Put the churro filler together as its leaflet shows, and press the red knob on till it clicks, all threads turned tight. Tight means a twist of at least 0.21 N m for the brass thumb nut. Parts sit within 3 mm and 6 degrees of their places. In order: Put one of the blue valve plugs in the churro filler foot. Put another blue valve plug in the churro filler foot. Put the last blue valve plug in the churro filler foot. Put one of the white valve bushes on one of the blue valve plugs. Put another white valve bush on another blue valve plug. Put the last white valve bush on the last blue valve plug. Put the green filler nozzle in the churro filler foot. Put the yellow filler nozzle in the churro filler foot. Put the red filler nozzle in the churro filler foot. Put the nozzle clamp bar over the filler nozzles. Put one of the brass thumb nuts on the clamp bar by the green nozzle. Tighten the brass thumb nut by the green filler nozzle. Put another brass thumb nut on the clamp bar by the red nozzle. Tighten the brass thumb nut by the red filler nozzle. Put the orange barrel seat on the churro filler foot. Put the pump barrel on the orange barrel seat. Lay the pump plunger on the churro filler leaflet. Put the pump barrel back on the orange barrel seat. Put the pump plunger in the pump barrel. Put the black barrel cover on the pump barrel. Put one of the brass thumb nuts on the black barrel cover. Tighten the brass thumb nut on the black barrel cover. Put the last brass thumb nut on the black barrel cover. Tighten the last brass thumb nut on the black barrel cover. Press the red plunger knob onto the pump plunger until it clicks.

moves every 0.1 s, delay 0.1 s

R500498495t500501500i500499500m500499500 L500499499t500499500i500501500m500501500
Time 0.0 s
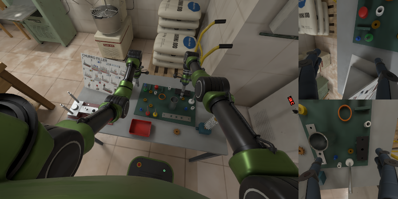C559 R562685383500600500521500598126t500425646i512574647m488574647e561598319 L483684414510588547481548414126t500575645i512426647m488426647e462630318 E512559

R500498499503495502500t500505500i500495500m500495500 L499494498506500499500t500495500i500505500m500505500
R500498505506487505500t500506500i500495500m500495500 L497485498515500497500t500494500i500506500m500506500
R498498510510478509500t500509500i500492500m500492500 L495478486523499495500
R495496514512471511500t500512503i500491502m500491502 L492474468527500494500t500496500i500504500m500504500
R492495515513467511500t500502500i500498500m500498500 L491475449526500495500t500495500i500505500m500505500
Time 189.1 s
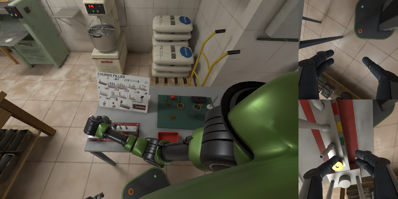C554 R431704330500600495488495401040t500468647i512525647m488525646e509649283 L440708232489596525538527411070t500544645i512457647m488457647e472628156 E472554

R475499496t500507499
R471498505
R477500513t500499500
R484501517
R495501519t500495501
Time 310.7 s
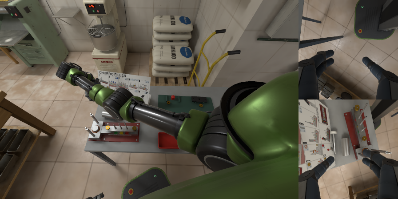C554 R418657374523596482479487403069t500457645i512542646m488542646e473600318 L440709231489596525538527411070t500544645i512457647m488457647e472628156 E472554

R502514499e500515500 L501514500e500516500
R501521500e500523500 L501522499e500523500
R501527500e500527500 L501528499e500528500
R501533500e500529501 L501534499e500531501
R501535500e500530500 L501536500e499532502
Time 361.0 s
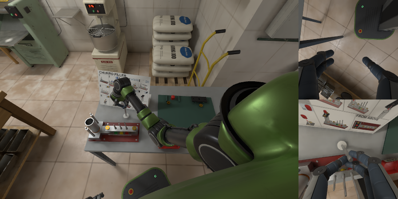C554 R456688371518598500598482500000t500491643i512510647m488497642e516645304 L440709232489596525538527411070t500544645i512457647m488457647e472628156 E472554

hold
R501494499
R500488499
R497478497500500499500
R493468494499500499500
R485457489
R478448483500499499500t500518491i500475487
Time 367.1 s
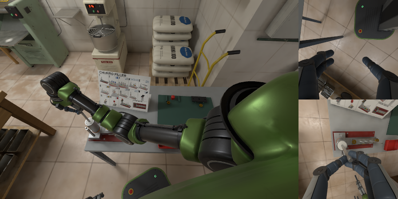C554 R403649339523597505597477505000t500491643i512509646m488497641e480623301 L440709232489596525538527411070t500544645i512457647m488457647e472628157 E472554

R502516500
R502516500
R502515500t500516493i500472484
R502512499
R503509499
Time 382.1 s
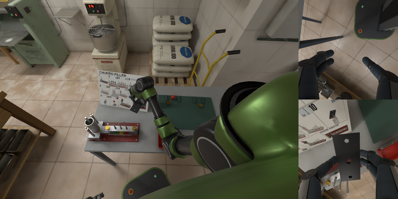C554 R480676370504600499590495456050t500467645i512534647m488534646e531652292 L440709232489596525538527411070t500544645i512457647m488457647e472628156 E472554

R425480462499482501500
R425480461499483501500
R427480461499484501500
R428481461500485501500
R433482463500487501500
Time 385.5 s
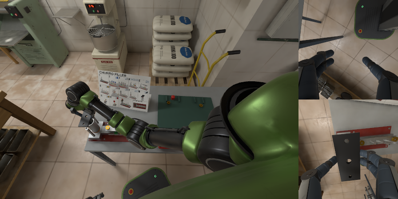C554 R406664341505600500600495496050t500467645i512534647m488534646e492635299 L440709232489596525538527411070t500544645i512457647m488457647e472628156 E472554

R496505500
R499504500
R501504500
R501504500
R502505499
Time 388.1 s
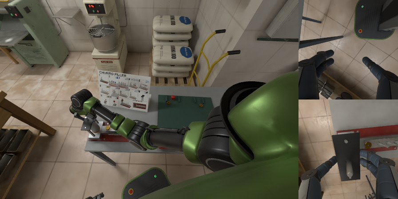C554 R404679341504600499600496496050t500466645i512533646m488534646e493636298 L440709232489596525538527411070t500544645i512457647m488457647e472628156 E472554

R501506500
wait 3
R502500499t500516497i500486497m500486497
Rt500506499i500495499m500495499
Rt500499500i500501500m500501500
Rt500498500i500502500m500502500
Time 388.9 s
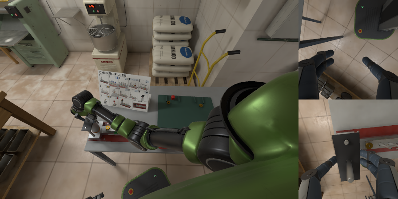C554 R404681341504600499600496496052t500466645i512534647m488534646e493636298 L440709232489596525538527411070t500544645i512457647m488457647e472628156 E472554

Rt500497500i500503500m500503500
Rt500496500i500504500m500504500
Rt500494500i500505500m500505500
hold
hold
hold
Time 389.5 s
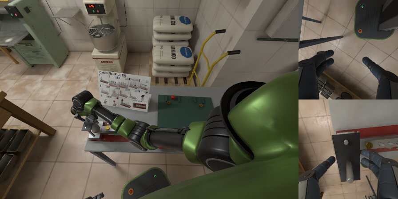C554 R404681341504600499600496496064t500459645i512540647m488540646e493636298 L440709232489596525538527411070t500544645i512457647m488457647e472628156 E472554

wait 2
R501494499
R501488499
R501478500
R502469500
R507456502
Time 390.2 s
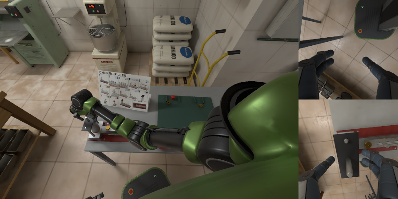C554 R404677341504600499600496497066t500458645i512541646m488541646e493636298 L440709232489596525538527411070t500544645i512457647m488457647e472628156 E472554

R516447504t500501500i500499500m500499500
R535450509500499500500t500505500i500496500m500496500
R553460515t500504500i500497500
R568480519500498500500t500505500i500496500m500496500
R576496522t500511499i500491499m500491499
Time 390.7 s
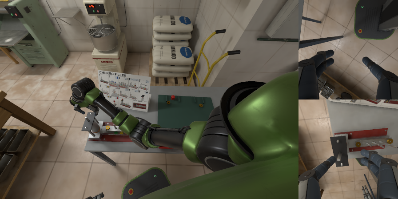C554 R414660344503600500600497497059t500461645i512538647m488538646e496636300 L440709232490596525538527411070t500544645i512457647m488457647e472628156 E472554

R579509523500498500500t500503500i500498500m500498500
R580517524500498499500t500509499i500493499m500492499
R578521524500498499500t500499501i500499501m500500501
R577523525500498499500t500500501i500497501m500498501
R576524525501498500500t500503500i500497500m500498500
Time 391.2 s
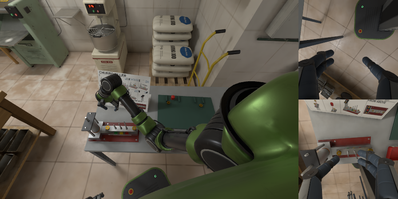C554 R444664354503600500600497500045t500469645i512531646m488531646e512646299 L440709232489596525538527411070t500544645i512457647m488457647e472628156 E472554

R575525527501498500500t500503500m500496500
R575526528501497499500t500505499i500496499m500496499
R574527529t500501500i500497500m500497500
R573528530500497499500t500504500i500497500m500497500
R572529530t500510498i500493499m500492499
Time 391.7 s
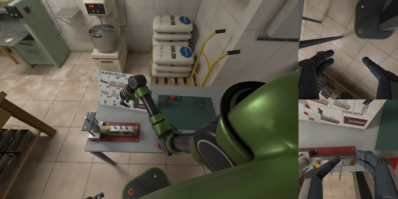C554 R473674365504600501600496503037t500473645i512527646m488527646e527651296 L440709232489596525538527411070t500544645i512457647m488457647e472628156 E472554

R571529532500498499500t500503500i500498500m500498500
R570530532500498499500t500496501i500502501m500502501
R569531534500497499500m500504501
R568532535
R567533535499498499500i500501500
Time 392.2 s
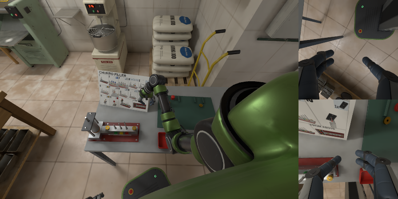C554 R501686377504600500600496506035t500473645i512526647m488526647e536652297 L440709232489596525538527411070t500544645i512457647m488457647e472628156 E472554

R567534535499498499500
R565533536
R563533535500498499500
R558530533
R553527530501498499500
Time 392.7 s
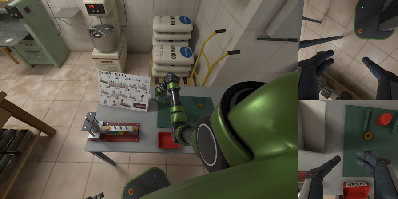C554 R526700391505600499599496509037t500473645i512526647m488526647e542649306 L440709232489596525538527411070t500544645i512457647m488457647e472628156 E472554

R545523525
R537520520
R526516514501499500500
R517513508
R509508504
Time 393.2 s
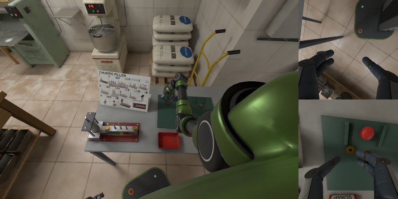C554 R542709400505600500599495511037t500473645i512526647m488526647e548643316 L440709232489596525538527411070t500544645i512457647m488457647e471628156 E472554

R504505501
hold
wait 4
R499499498
R498499498
hold
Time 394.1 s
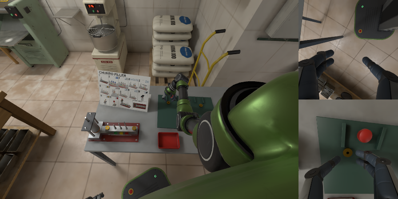C554 R543711401505600500599495511037t500473645i512526647m488526647e549642318 L440709232489596525538527411070t500544645i512457647m488457647e471628156 E472554

hold
hold
hold
R499507499
R499515499
R499521499
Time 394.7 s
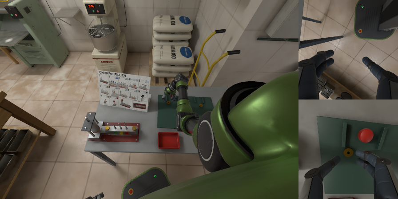C554 R543712401505600500599495511037t500473645i512526647m488526647e549642318 L440709232489596525538527411070t500544645i512457647m488457647e471628156 E472554

R499522499
R499518499501500500500
R500512499
R500506498
hold
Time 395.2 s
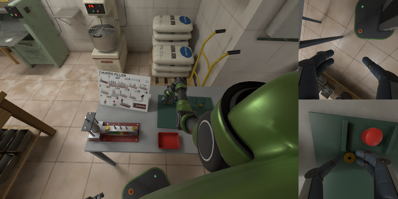C554 R543719401505600500599495511037t500473645i512526647m488526647e549641319 L440709232489596525538527411070t500544645i512457647m488457647e471628156 E472554

hold
R500500499t500504500i500496500m500496500
Rt500505500i500495500m500495500
Rt500505500i500495500m500495500
Rt500505500i500495500m500495500
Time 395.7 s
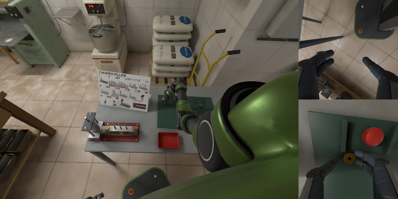C554 R543720401505600501599495511029t500477645i512523647m488523647e549642319 L440709232489596525538527411070t500544645i512457647m488457647e471628156 E472554

Rt500505500i500495500m500495500
Rt500505500i500495500m500495500
Rt500501500i500499500m500499500
Rt500505498i500497498m500497498
Rt500509496i500494497m500494497
Rt500511496i500491497m500491497
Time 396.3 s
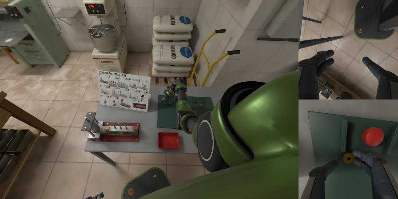C554 R543720401505600501599495511021t500481645i512519647m488519647e549641319 L440709232489596525538527411070t500544645i512457647m488457647e471628156 E472554

hold
hold
R500493499
R498488498
R490482493501501500500
R480477487502502500500
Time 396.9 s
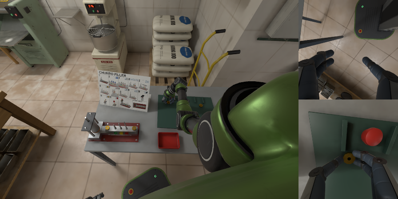C554 R543719401505600501599495511020t500482645i512519646m488519646e549642319 L440709232489596525538527411070t500544645i512457647m488457647e471628156 E472554

R466470479502503500500
R454464471502504500500
R445458466502506501500
R439455462502506501500
R436454462502506501500
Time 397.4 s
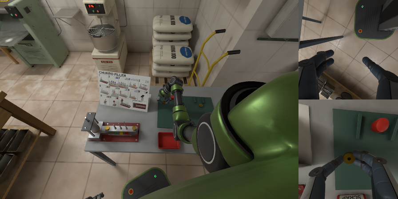C554 R530707393505600503600495507020t500482645i512518646m488519646e544648307 L440709232489596525538527411070t500544645i512457647m488457647e471628156 E472554

R435455462501505501500
R433457463501504502500
R432458463
R430460465500500502500
R429462465500497501500
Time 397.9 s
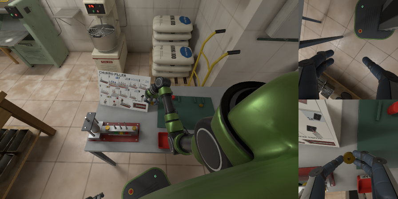C554 R504690380504600505600496500020t500482645i512518646m488519646e538653295 L440709232489596525538527411070t500544645i512457647m488457647e471628156 E472554

R427465467499494501500
R425467469499491501500
R423470470499488500500
R422472472499485500500
R421475473499482500500
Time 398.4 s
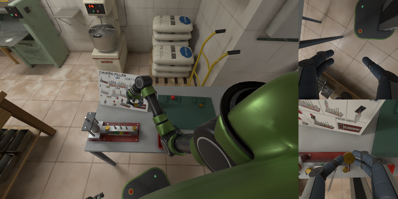C554 R475677368503600505600496508020t500482645i512518646m488519646e529651296 L440709232489596525538527411070t500544645i512457647m488457647e472628156 E472554

R419478475499479500500
R418481477499477499500
R417484478499477499500
R417487481499477499500
R418490482499478499500
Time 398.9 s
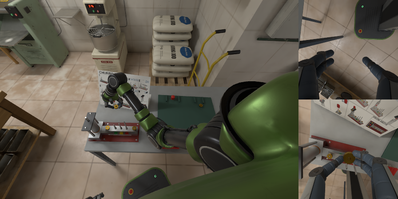C554 R444669359504600504594495535020t500482645i512518646m488519646e512644303 L440709232489596525538527411070t500544645i512457647m488457647e472628156 E472554

R423492484499480500500
R430494486499482500500
R440495488500485500500
R451497490500488500500
R466501493
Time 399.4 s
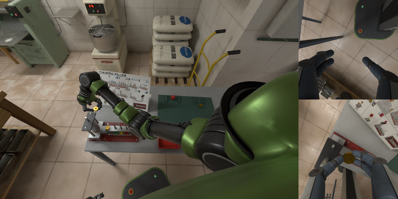C554 R414666353504600504581494558020t500482645i512518646m488519646e492629309 L440709232489596525538527411070t500544645i512457647m488457647e472628156 E472554

R478504495500495501500
R490505497
R496503498
hold
R501499500
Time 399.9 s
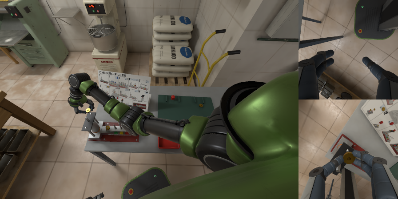C554 R404667351504600504576494564020t500482645i512518646m488519646e485623311 L440709232489596525538527411070t500544645i512457647m488457647e472628156 E472554

hold
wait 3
R503499500
hold
hold
hold
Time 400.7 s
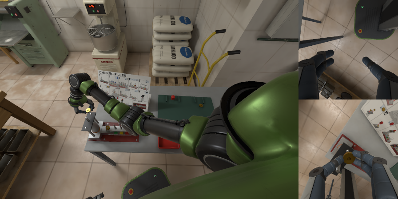C554 R404667352504600504576494564020t500482645i512518646m488519646e485623311 L440709232489596525538527411070t500544645i512457647m488457647e472628156 E472554

hold
R501507500501500500500
R501514499
R501517499
R501514499
hold
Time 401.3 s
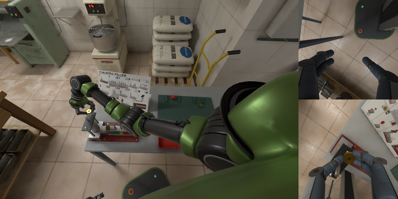C554 R404671352504600505576494564020t500482645i512518646m488519646e486623310 L440709232489596525538527411070t500544645i512457647m488457647e472628156 E472554

hold
hold
hold
R501500500
R500501500500500501500
R500503500
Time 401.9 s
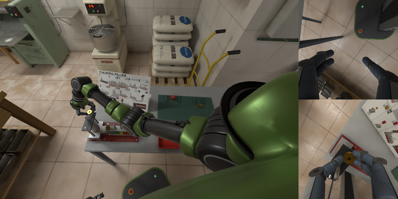C554 R404673352504600505576494564020t500482645i512518646m488519646e486624310 L440709232489596525538527411070t500544645i512457647m488457647e472628156 E472554

R500504500
R501505499
R502506499
R502506499
R502506500
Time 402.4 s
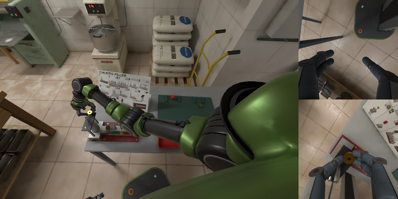C554 R404675352503600505576494564020t500482645i512518646m488519646e486624310 L440709232489596525538527411070t500544645i512457647m488457647e472628156 E472554

R501503500
hold
hold
hold
R501500500501511500500t500512495i500490496m500490496
R501500501501522500500t500513495i500489496m500489496
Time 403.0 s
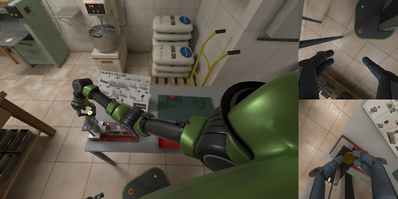C554 R404676352503600505576494564020t500482645i512518646m488518646e486624310 L440709232489596525538527411070t500544645i512457647m488457647e472628157 E472554

R501500501501531501500
R501500501501534501500
R501500501501535501500
R501500501501533501500t500510497i500492498m500492498
R501500501501525501500t500503499i500497499m500497499
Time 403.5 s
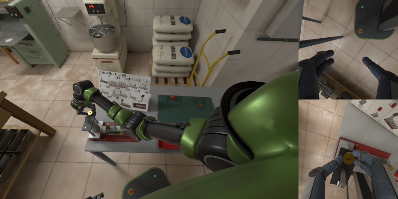C554 R404676352505600505594494533019t500482645i512518646m488518646e489628307 L440709232489596525538527411070t500544645i512457647m488457647e472628157 E472554

Rt500499500i500501500m500501500
Rt500498500i500502500m500502500
Rt500497500i500503500m500503500
Rt500496500i500504500m500504500
R501499499
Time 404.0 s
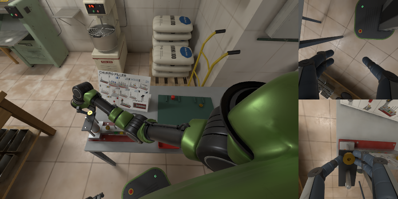C554 R404676352505600504599494512024t500479645i512520646m488521646e490630305 L440709232489596525538527411070t500544645i512457647m488457647e472628156 E472554

hold
R503498499t500498500i500502500
R508497500498500500500m500501500
R514495503496500500500i500502500
R514495509
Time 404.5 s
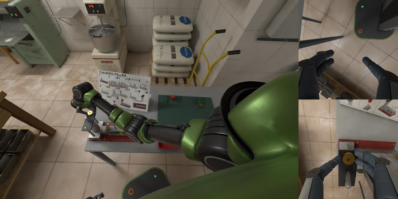C554 R404676352505600504599494512032t500475645i512524646m488524646e490631305 L440709232489596525538527411070t500544645i512457647m488457647e472628156 E472554

R512497514497500500500
R513498518t500503500
R516499517t500505499
R520499511t500507499
R522499502t500508499
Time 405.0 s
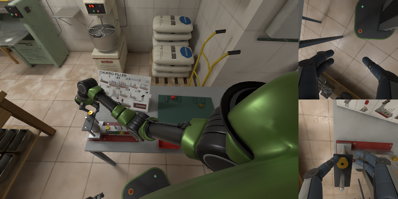C554 R409675357505600501599495512039t500469646i512525646m488524646e493631308 L440709232490596525538527411070t500544645i512457647m488457647e472628156 E472554

R521499492t500508499
R517499482t500506499
R509500476
R501500475t500499500
R494500478
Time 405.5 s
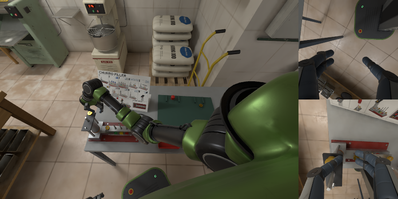C554 R415675354505600501599495512029t500479645i512525646m488524646e497636305 L440709231489596525538527411070t500544645i512457647m488457647e472628156 E472554

R489500482t500496501
R485500489t500494501
R482500497t500493501
R482500508t500491502
R484500518t500490502
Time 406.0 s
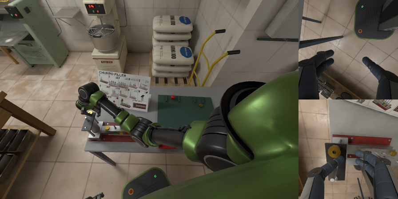C554 R411675348505600500599495513027t500480644i512525646m488524646e495636302 L440709232489596525538527411070t500544645i512457647m488457647e471628157 E472554

R489499525t500489502
R497500530
R506501527
R514500521t500503500
R519499512t500505500
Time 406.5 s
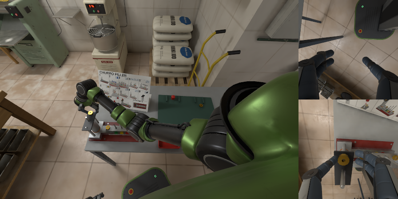C554 R408675355505600500599495513042t500466646i512525646m488524646e492631307 L440709232490596525538527411070t500544645i512457647m488457647e472628156 E472554

R521498502t500506500
R520499492t500507499
R517499483t500508499
R510500476
R502500473t500503499
